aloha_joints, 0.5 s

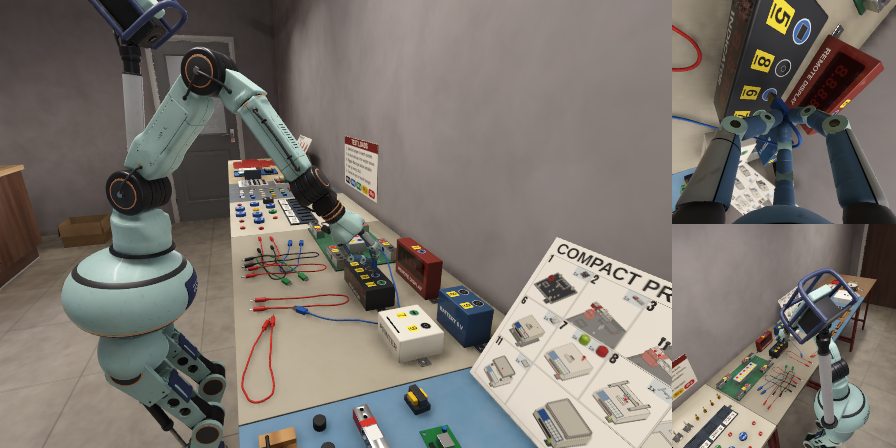R joints 29 29 108 90 16 -110, 555 -252 115, 61 -8 -79, 79 -2 61, 5, tips 0 -10 146, 13 7 146, -5 4 144. Torso joints 287. Base. Camera 242 -1034 499, 25 91 -33, 96 -27 -1
[0.508, 0.505, 1.890, 1.575, 0.277, -1.926, 0.04, 0.000, -0.010, 0.146, 0.013, 0.007, 0.146, -0.005, 0.004, 0.144, 0.287, 0.000, 0.000, 0.000]

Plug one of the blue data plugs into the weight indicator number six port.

[0.506, 0.533, 1.870, 1.605, 0.272, -1.951, 0.00, 0.000, -0.005, 0.143, 0.006, 0.004, 0.143, 0.003, 0.000, 0.139, 0.287, 0.000, 0.000, 0.000]
